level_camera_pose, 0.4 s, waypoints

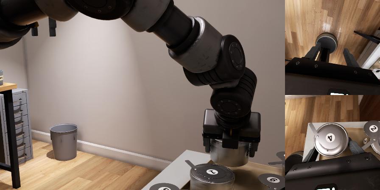R 200 283 694, 17 78 60, 96 0 -27, 87. L -339 31 1117, 0 100 0, 87 0 -50, 75. Camera 360, 0 22 98, 100 0 0
R550571424517578560596500473087 L415508529500600500587500450075

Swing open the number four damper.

R536560437511578562598500482072 L415508529500600500587500450006
